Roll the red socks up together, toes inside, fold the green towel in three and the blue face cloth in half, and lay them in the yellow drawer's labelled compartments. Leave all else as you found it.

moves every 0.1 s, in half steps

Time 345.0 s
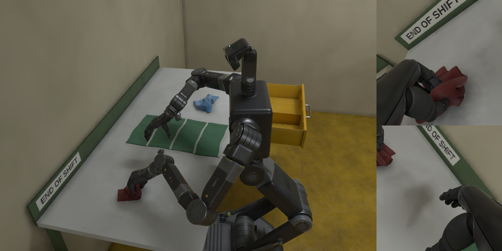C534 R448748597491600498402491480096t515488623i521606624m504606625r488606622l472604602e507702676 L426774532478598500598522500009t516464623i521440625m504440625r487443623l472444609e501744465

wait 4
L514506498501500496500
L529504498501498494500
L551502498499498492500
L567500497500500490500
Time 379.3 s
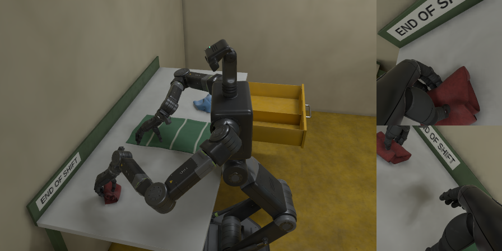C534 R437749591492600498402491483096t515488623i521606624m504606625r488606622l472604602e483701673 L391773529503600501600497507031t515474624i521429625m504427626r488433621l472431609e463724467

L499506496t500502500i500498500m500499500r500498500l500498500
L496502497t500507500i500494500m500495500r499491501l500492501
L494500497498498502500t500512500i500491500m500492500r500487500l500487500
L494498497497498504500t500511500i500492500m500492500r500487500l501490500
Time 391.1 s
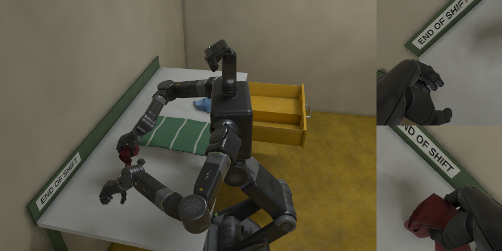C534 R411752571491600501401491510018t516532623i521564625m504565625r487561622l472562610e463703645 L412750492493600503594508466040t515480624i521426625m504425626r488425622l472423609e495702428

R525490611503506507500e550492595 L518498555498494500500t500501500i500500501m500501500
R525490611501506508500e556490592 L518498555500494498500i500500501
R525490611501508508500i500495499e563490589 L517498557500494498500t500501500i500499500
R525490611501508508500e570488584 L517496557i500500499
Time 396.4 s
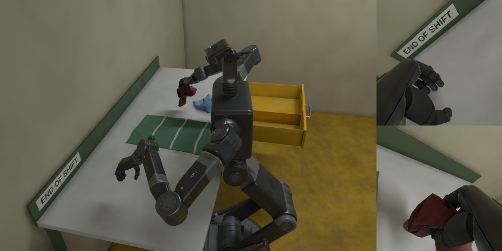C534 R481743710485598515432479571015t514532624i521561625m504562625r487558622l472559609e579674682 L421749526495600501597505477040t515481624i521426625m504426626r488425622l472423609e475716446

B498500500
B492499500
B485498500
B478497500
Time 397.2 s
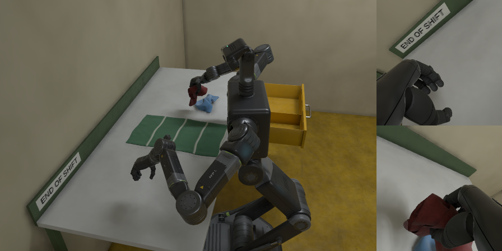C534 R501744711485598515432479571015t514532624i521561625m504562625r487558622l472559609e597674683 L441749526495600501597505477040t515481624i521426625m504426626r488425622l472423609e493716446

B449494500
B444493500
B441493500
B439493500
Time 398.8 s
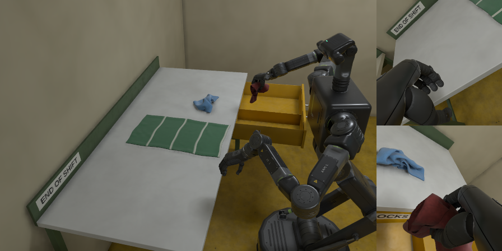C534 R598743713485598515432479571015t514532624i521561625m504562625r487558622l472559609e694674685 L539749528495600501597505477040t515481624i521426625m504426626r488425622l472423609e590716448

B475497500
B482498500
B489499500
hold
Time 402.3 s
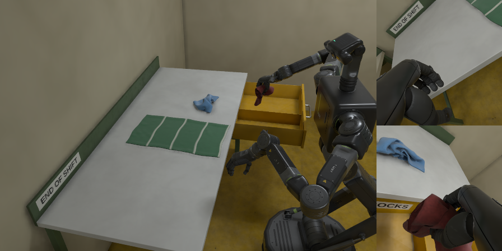C534 R605751713486598514432481571015t514532624i521561625m504562625r487558622l472559609e700676687 L545749528495600501597505477040t515481624i521426625m504426626r488425622l472423609e599716448

R496602499495500495500i499494499
R496608499495502495500
R496608497495502495500
R499608496495500495500t502510497m501497499r500498500l501499500
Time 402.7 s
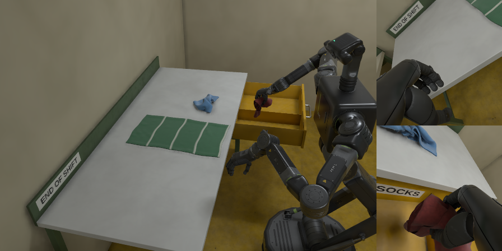C534 R604773713490599510432486572015t514532624i521561626m504562625r487558622l472559609e690682693 L545749528495600501597505477040t515481624i521426625m504426626r488425622l472423609e599716448

R503608494495500493500i500494498
R508606489495500493500
R516596478497500495500m500497499e418520517
R527588468497500495500
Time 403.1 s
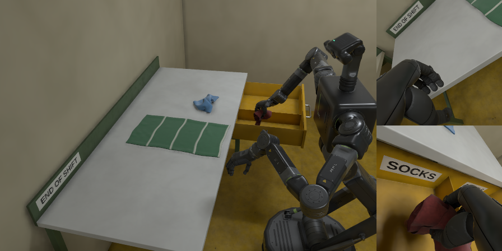C534 R606796711494600506431491572014t515532624i521561625m504562625r487557622l473558609e674688697 L545749528495600501597505477040t515481624i521426625m504426626r488425622l472423609e599715448

R537576459497502495500
R539568458495502495500e451528502
R535554461493502493500e472528500 Le498502500
R529544468488500488500
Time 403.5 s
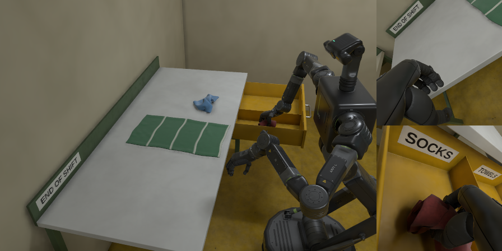C534 R614810703497600503431496572014t515532624i521560625m504562625r487557622l473558609e663693698 L545750528495600501597505477040t515481624i521426625m504426626r488425622l472423609e599716448

R519530481482500483500
R503516494477500478500
R491502507477502476500
R486498510477500478500
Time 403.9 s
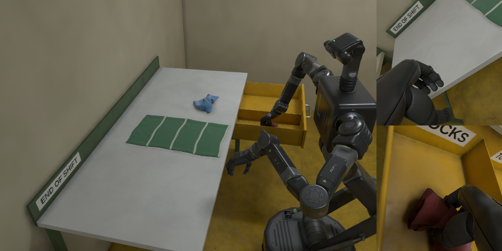C534 R616815701512599488432517572014t515532624i521560625m504562625r487557622l473558609e662694698 L545749528495600501597505477040t515481624i521426625m504426626r488425622l472423609e599716448

R486496510477500480500
R488496510477500480500
R488496510479500480500
R490498511481500479500
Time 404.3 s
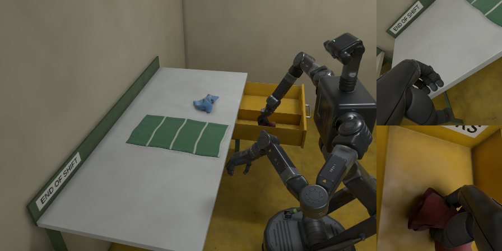C534 R614815703525593473436537567013t515533624i521560625m504561625r487557622l473558609e659694698 L545749528495600501597505477040t515481624i521426625m504426626r488425622l472423609e599716448

R488498510479500478500
R489498506479500480500
R491498503482500485500
R496498501489498490500
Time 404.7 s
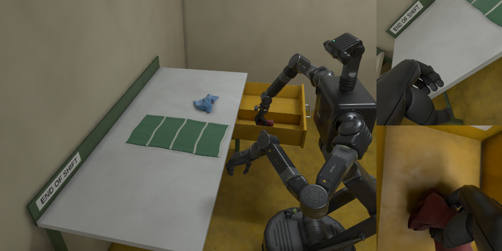C534 R612814704537584461442554561013t515533624i521560625m504561625r487557622l473558609e652696697 L545749528495600501597505477040t515481624i521426625m504426625r488425622l472423609e599716448

hold
hold
hold
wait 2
R502498498
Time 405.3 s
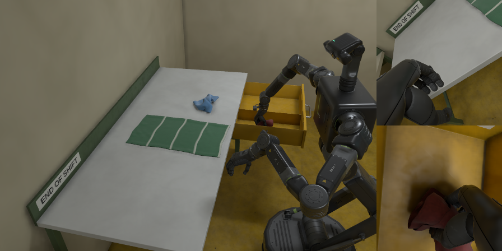C534 R612814705539583460443556560013t516533624i521560625m504561625r487557622l473558609e651697697 L545749528495600501597505477040t515481624i521426625m504426626r488425622l472423609e599716448

hold
hold
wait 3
Rt500501500i500503501m500505501r500507501l499507502
R500496500t499483502i500519502m500519502r500523502l498522502
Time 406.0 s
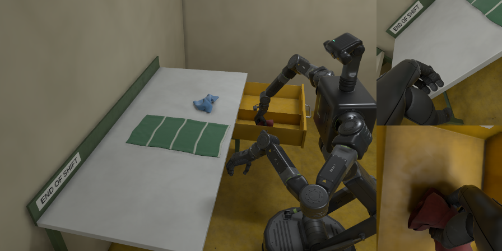C534 R612814705539583460443556560016t515532624i521563626m504564625r487560623l472562610e652697697 L545749528495600501597505477040t515481624i521426625m504426626r488425622l472423609e599716448

Rt499469500i500530500m500525501r500535500l499532499
Rt500468499i500530498m500526499r501528499l499525498
Ri500522498m500518499r501516498l501517496
Rt500492499i500520498m500514499r501508498l502508497
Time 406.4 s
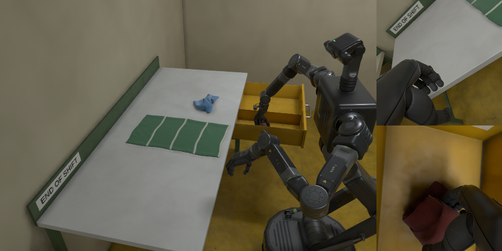C534 R612813705538583460443556560072t515499624i521585626m504589625r488592622l471593608e652696697 L545749528495600501597505477040t515481624i521426625m504426626r488425622l472423609e599716448

Ri500518498m500512499r500505499
Ri500518497m500511499r500502500
R502508498i500519497m500510500
Ri500519497m500509500
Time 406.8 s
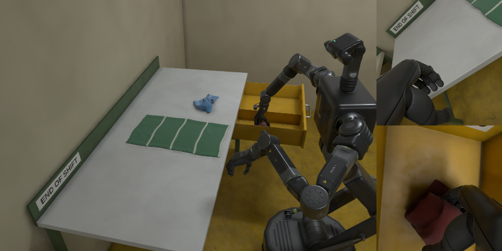C534 R612813705538584460442555560077t515499624i520590626m504594624r488595622l473594607e653696697 L545749528495600501597505477040t515481624i521426625m504426626r488425622l472423609e599716448

R502510498498500498500i500519496m500509500
Ri501519496
hold
Ri501519496
R505510497m500506501
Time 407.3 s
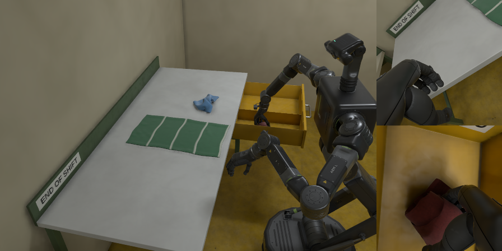C534 R612812705537584461442554561080t515499624i520593625m504596624r488595622l473594607e653696697 L545749528495600501597505477040t515481624i521426625m504426626r488425622l472423609e599716448

R504510499i501519496
R502510498
R502510500i502517495
R502508500m500504500
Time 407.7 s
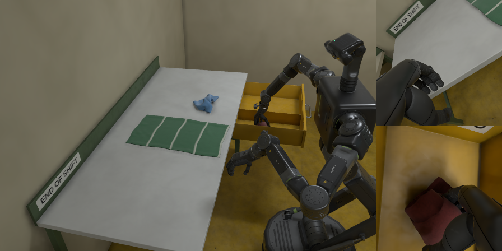C534 R612812705537584461442554561083t515499624i521596625m504597625r488595622l473594607e653696697 L545749528495600501597505477040t515481624i521426625m504426626r488425622l472423609e599716448

Rm500503500
R500508498i501514496m499502500
R500506498i501512497m499501500
R500504500i501511497m499500500
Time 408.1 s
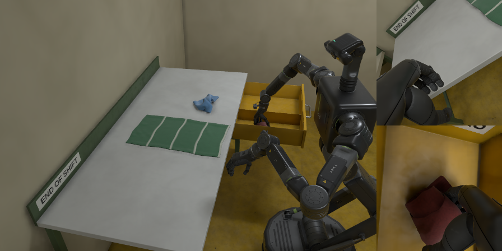C534 R611812705537584461442554561084t515499624i521599624m504598625r488595622l473594607e653696697 L545749528495600501597505477040t515481624i521426625m504426626r488425622l472423609e599716448

Ri501510498
R500502500i500508498m500499500
Ri500507499m500498500
R500500500i500505499m501497500
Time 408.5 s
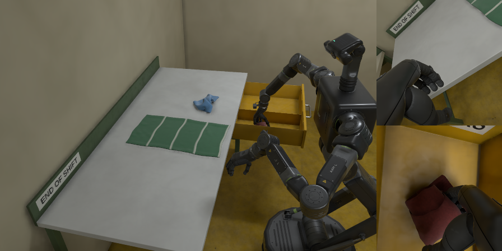C534 R611811706538584460442555560084t515499624i522600624m503597625r488595622l473594607e653696697 L545749528495600501597505477040t515481624i521426625m504426626r488425622l472423609e599716448

R500500500i500504499
R500498500i500502499
R498496500i499500500m500499500
R498488502502502502500i499499500
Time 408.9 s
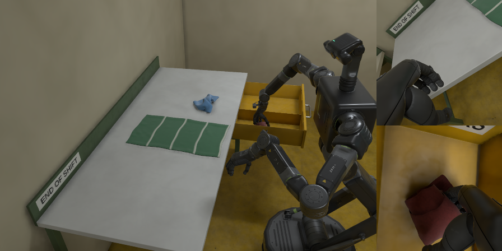C534 R611811706538583460442555560084t515499624i521601624m504595625r488595622l473594607e653695697 L545749528495600501597505477040t515481624i521426625m504426626r488425622l472423609e599716448

R496476501505502505500i499497501
R493458503511500510500i500495501
R493444507516500515500i500495501
R493434507520500517500i500496501
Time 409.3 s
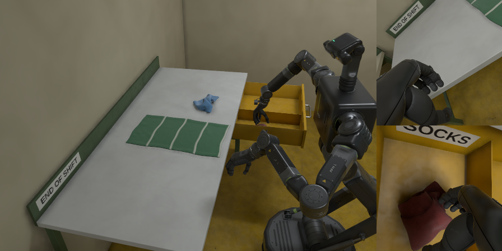C534 R609802708531589467439545565081t515499624i521596625m504595625r488595622l473594607e661691698 L545749528495600501597505477040t515481624i521426625m504426625r488425622l472423609e599716448

R495428503521500520500
R500422498523500522500
R505418493525500522500
R508412487526500524500
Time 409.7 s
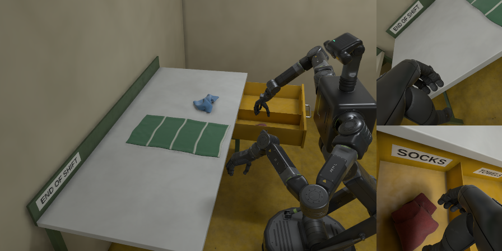C534 R609786708516597484433523571081t515499624i521595626m504595625r488595622l473594607e678686696 L545749528495600501597505477040t515481624i521426625m504426626r488425622l472423609e599716448

R513410484526500524500
R517408482526500526500
R515408482526500526500e593490460
R515412482525500524500e584502457
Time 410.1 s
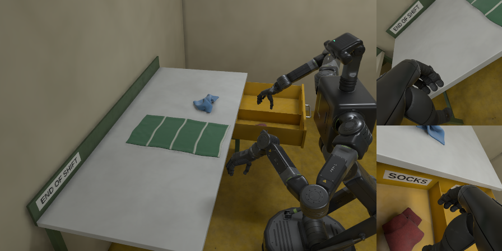C534 R611767706497600503432496573081t515499624i521595626m504595625r488595622l473594607e697682689 L545749528495600501597505477040t515481624i521426625m504426626r488425622l472423609e599715448

R513418482523500522500e574504457
R510438485520498517500e556504464
R507458491513498510500e534504475
R503480496505500505500e520502487
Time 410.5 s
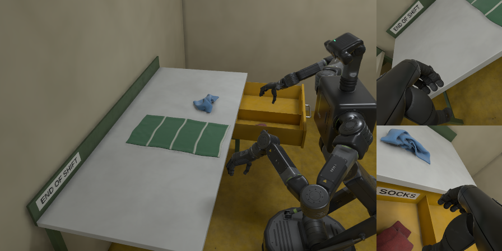C534 R613755704486598515433479571081t515499624i521595626m504595625r488595622l473594607e709683682 L545749528495600501597505477040t515481624i521426625m504426626r488425622l472423609e599715448

R500492498
hold
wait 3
R498500500
R496500499
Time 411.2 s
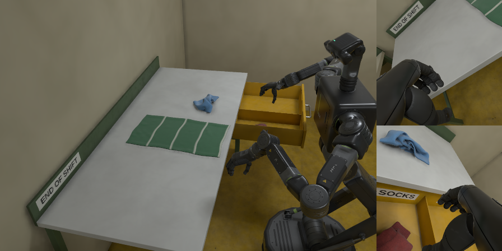C534 R613755704485598515433479571081t515499624i521595626m504595625r488595622l473594607e710683682 L545749528495600501597505477040t515481624i521426625m504426626r488425622l472423609e599715448

hold
hold
hold
R488498486500496498500t500507501i500497500m500495500r500496500l500495502
R474498472497492495500t500513501i500491500m500489500r500490500l500489502
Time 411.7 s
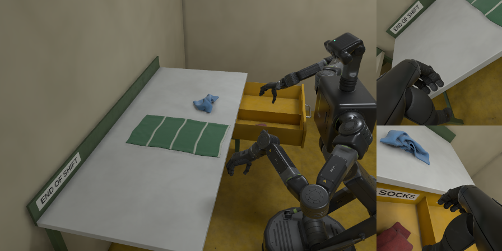C534 R612755703485598515432479570079t515500624i521594626m504594625r488594622l473594608e709683682 L545749528495600501597505477040t515481624i521426625m504426625r488425622l472423609e599715448

R455498452495488491500t500513500i500490500m500488500r500489500l500488502
R439496438494482489500t500510500i500490500m500488500r500489500l500488500
R427494426492478489500t500509500i500490500m500488500r500488500l499490500
R423494421490478488500t500509500i500489500m500489500r500488500l500497500
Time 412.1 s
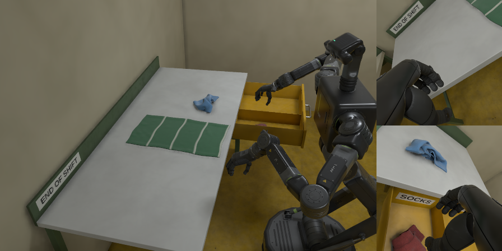C534 R601755691491599509423487563051t515514625i521582626m504579625r488580622l473578609e697683689 L545749528495600501597505477040t515481624i521426625m504426626r488425622l472423609e599715448

R424496417490478486500t500509500i500489500m500495500r500495500l500496500
R426496417492478487500t500503500i500494500m500496500r500496500
R431496414493478491500t500499500i500498500m500499500
R437496409495478493500t500503499i500497499m500497499
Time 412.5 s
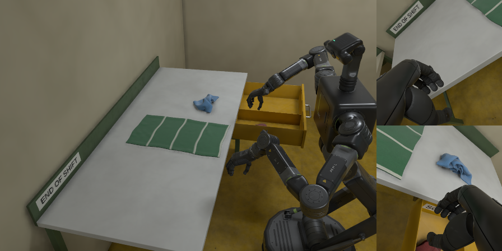C534 R587755674499600502414498550036t515521625i521572626m504572625r488573622l473574609e676685696 L545749528495600501597505477040t515481624i521426625m504426626r488425622l472423609e599715448

R444496404496476497500t500502500i500499500m500499500
R449498401498476500500t500504499i500497499
R453498401500478500500t500501500i500501500
R455498400500478500500e398512494
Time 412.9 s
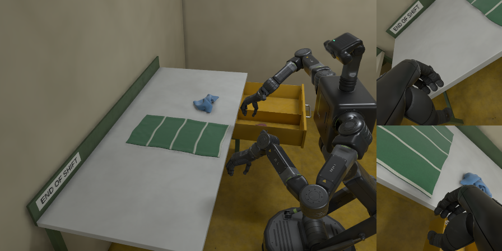C534 R576754654500600500406500535031t515524624i521570625m504571625r488572622l473574609e656689698 L545749528495600501597505477040t515481624i521426625m504426626r488425622l472423609e599715448

R457498398500478500500t500499500e397510488 L506502501
R464498397500476502500e398508478 L513504506t500498500i500502500m500503500r500503500l500502500
R476502395500476502500 L526508512i500501500m500501500r500504500l500504500
R486500395501478504500 L536510518t500491499i500504500m500503499
